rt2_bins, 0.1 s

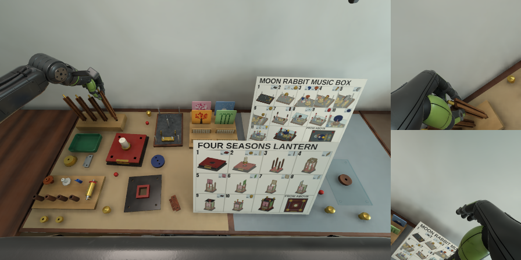R 530 -289 572, -1 0 -100, 100 0 -1, 96, tips 15 -12 123, 21 106 124, 4 106 125, -13 107 122, -28 104 102. L 603 384 205, 1 0 -100, -100 3 -1, 3, tips 15 -33 124, 17 -58 126, 6 -44 66, -10 -40 59, -21 -39 53. Base. Head 0 55. Camera 96 0 683, 57 0 -82, 0 -100 0

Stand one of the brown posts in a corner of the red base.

0 128 128 128 128 128 128 0 128 128 128 128 128 128 128 128 128 128 128 128 128 128 128 128 128 128 128 128 128 255 128 128 128 128 128 128 128 128 128 128 128 128 128 128 128 128 128 128 128 128
